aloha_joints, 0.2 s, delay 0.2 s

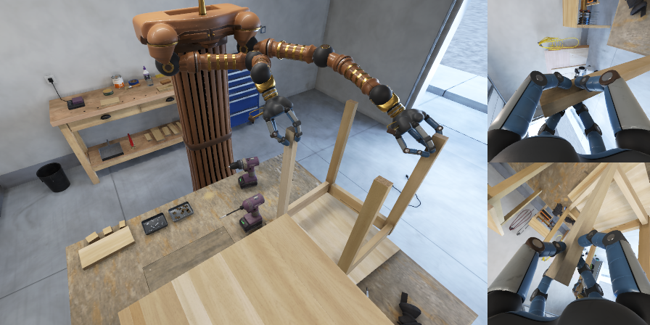R joints -72 87 77 108 118 72 48, 814 -2 630, 66 8 -74, -9 100 2, 22, tips 0 -20 178, 39 -1 176, 3 22 179, -38 2 177. L joints 34 93 -97 52 -129 33 -85, 1145 418 626, 89 13 -44, -22 -72 -66, 28, tips 0 29 176, 17 11 171, -13 -18 173, -23 -8 175. Torso joints 687. Camera 1406 -569 1225, -64 38 -66, 52 85 -2
[0.598, 1.620, -1.689, 0.907, -2.259, 0.575, -1.478, 0.14, 0.000, 0.029, 0.176, 0.017, 0.011, 0.171, -0.013, -0.018, 0.173, -0.023, -0.008, 0.175, -1.248, 1.512, 1.339, 1.877, 2.059, 1.256, 0.841, 0.11, 0.000, -0.020, 0.178, 0.039, -0.001, 0.176, 0.003, 0.022, 0.179, -0.038, 0.002, 0.177, 0.687]

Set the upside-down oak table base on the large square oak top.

[0.570, 1.558, -1.711, 0.835, -2.276, 0.488, -1.523, 0.07, 0.000, 0.004, 0.161, -0.006, 0.000, 0.155, 0.000, 0.011, 0.152, 0.011, 0.000, 0.151, -1.308, 1.409, 1.388, 1.924, 2.165, 1.174, 0.888, 0.04, 0.000, 0.009, 0.158, -0.001, 0.000, 0.154, 0.000, -0.020, 0.147, -0.003, 0.000, 0.156, 0.690]
